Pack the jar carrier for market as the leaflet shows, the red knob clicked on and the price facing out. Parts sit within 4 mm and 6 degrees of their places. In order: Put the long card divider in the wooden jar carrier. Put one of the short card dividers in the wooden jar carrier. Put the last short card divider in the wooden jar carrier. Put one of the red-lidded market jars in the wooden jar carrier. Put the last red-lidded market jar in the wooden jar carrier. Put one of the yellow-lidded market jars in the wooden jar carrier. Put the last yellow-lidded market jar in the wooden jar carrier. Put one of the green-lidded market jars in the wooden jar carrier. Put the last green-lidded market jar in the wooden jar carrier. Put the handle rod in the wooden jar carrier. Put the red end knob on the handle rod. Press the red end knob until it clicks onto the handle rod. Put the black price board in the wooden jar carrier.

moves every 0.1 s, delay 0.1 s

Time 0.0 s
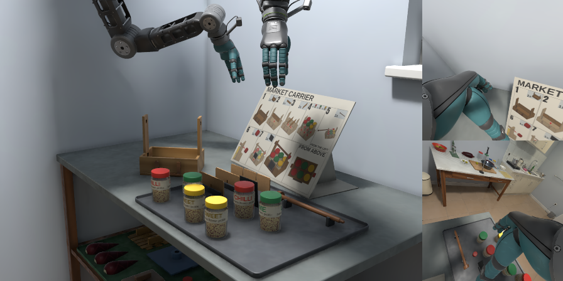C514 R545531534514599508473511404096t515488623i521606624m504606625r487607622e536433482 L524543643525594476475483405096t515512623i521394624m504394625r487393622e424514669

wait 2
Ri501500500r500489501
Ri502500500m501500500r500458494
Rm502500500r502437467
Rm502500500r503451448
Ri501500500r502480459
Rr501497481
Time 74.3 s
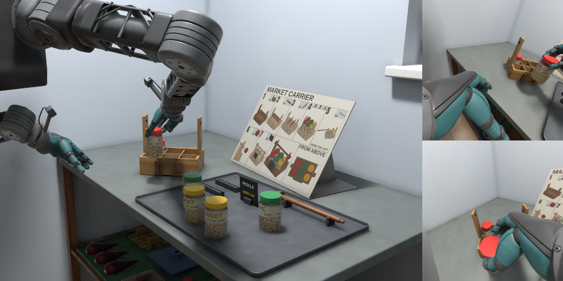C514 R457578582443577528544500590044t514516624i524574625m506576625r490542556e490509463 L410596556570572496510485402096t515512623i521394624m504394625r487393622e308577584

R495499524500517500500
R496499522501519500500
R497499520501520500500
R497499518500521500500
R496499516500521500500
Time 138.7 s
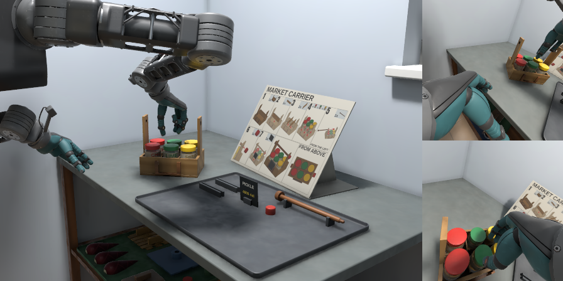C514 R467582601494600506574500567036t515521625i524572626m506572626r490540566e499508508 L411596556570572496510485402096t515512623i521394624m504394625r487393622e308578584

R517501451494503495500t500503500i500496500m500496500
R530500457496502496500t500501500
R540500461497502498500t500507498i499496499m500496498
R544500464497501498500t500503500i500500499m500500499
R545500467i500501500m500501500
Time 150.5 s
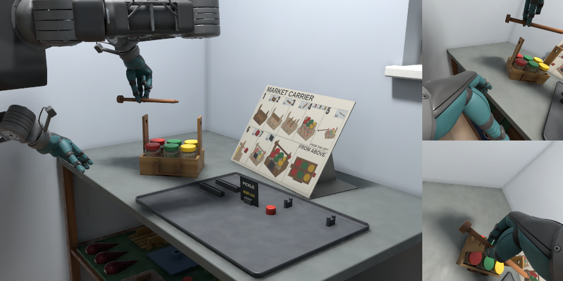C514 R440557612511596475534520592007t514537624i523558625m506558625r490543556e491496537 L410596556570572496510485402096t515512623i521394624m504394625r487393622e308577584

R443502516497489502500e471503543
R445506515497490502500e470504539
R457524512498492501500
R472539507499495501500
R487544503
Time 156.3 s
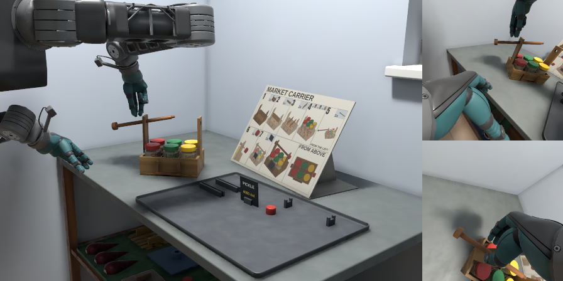C514 R438567618513595473517525595027t515526625i524567625m507567625r490540566e489501541 L410596556570572496510485402096t515512623i521394624m504394625r487393622e308578584

R530484497497499491500
R530506496497499491500
R523521496498500492500
R514520498499500495500
R507512499
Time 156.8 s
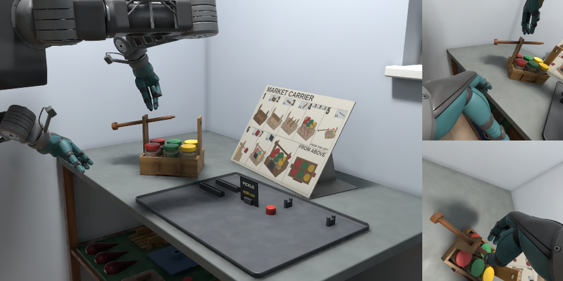C514 R451565616526591469520526594027t515526625i524567625m507567625r490540566e491495538 L410596556570572496510485402096t515512623i521394624m504394625r487393622e308577584

hold
hold
hold
R501507498500500499500
R503514495501500498500
R505518494
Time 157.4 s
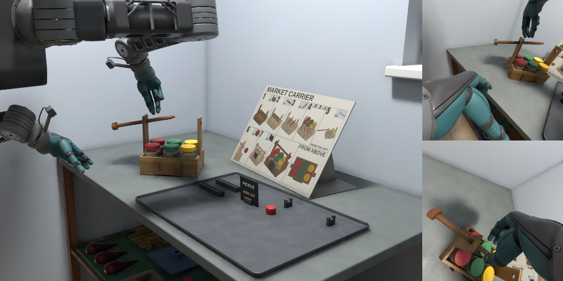C514 R453568616527591469520526594027t515526625i524567625m507567625r490540566e491497538 L410596556570572496510485402096t515512623i521394624m504394625r487393622e308577584

R504515495
R503509497
hold
hold
hold
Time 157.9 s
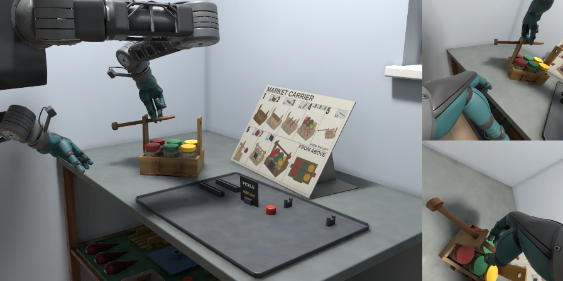C514 R454574614528591470520525595027t515526625i524567625m507567625r490540566e492500536 L410596556570572496510485402096t515512623i521394624m504394625r487393622e308577584

Rt500507499i500496500m500495500
hold
Rt500506500i500495500m500495500
Rt500503500i500495500m500495500
Rt500503500i500495500m500495500
Rt500504500i500495500m500495500
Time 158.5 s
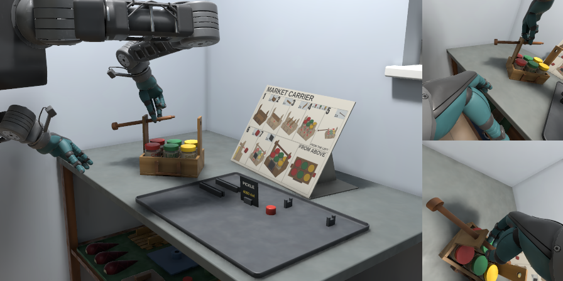C514 R454574614528591470520525595012t515533624i524561625m507560625r490540566e492500536 L410596556570572496510485402096t515512623i521394624m504394625r487393622e308577584

Rt500504500i500495500m500495500
Rt500501500i500498500m500499500
Rt501508498i499497499m499497498
Rt501515494i498494497m499494496r500500497
Rt502520492i498492496m499491495
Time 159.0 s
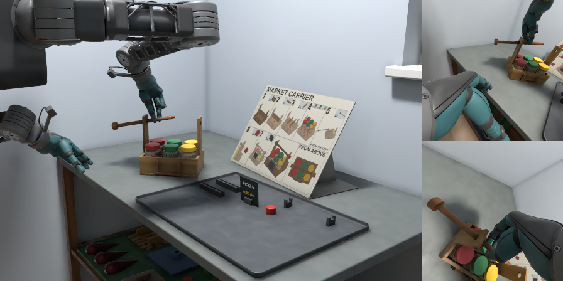C514 R454574614528591470520525595008t515534625i524557626m506557626r490540566e492500536 L410596556570572496510485402096t515512623i521394624m504394625r487393622e308577584

Rt502518493r500500497
R500500500t502518494i499491497m499491496r500500497
hold
Rr500500497
hold
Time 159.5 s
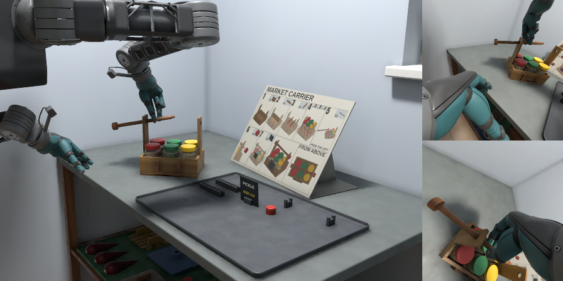C514 R454574614529591470520525595007t515535624i524557625m506557625r490540560e492500536 L410596556570572496510485402096t515512623i521394624m504394625r487393622e308577584

Rr500501497
R500500500500500501500
R501501500500500503500
R503502500501500506500r500501499
R504502499501500508500
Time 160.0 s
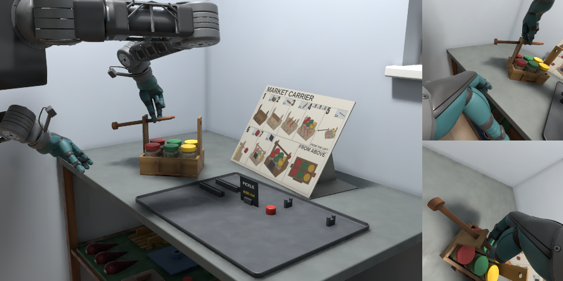C514 R454574614527591470520525595007t515535624i524557625m506557625r490541557e492500535 L410596556570572496510485402096t515512623i521394624m504394625r487393622e308577584

R504502499501500508500e506501487
R503502499501500508500e506500487
R504502499502500508500
R508501499502500507500
R513501498501500505500
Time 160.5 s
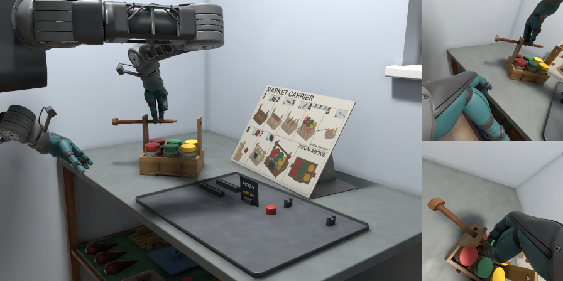C514 R456575613513595472516525595007t515535624i524557625m506557625r490542556e495501529 L410596556570572496510485402096t515512623i521394624m504394625r487393622e308578584

R518501497
R521501497
R523500497
R522500497
R522500496
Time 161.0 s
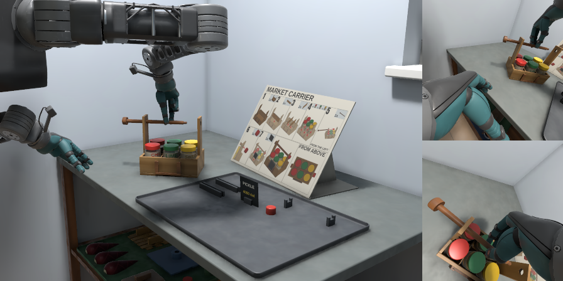C514 R465575612510596473515526596007t515535624i524557625m506557625r490542556e497502523 L410596556570572496510485402096t515512623i521394624m504394625r487393622e308578584

R519500497
R513499498
hold
hold
hold
R501500500
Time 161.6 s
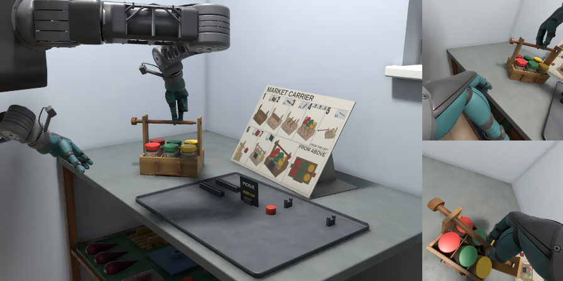C514 R472575611510596473515526596007t515535624i524557625m506557625r490542556e498502518 L410596556570572496510485402096t515512623i521394624m504394625r487393622e308578584

R503500500500499500500
R505500500
R506500499500499501500
R506500499e501497496
R505500499e501495497
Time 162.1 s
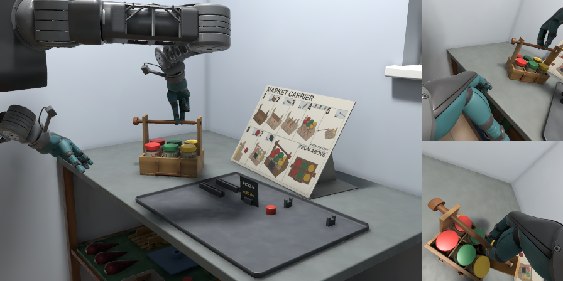C514 R474575611510596473514526596007t515535624i524557625m506557625r490542556e498502518 L410596556570572496510485402096t515512623i521394624m504394625r487393622e308578584

R505500500t501518493i498490496r500501499e500496500
R505501499e500501499
R505499499
R505500499
R505500499
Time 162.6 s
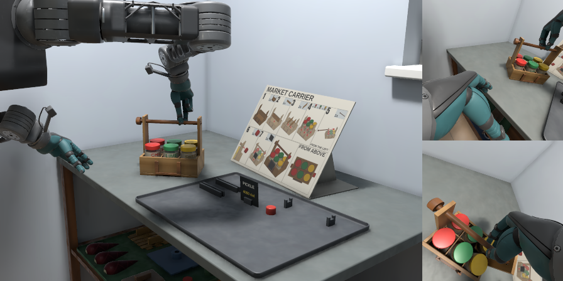C514 R476575610510596473514526596007t515535624i524557625m506557625r490543556e498501517 L410596556570572496510485402096t515512623i521394624m504394625r487393622e308577584

R505500500
R505500499
R505500499
R504500499
hold
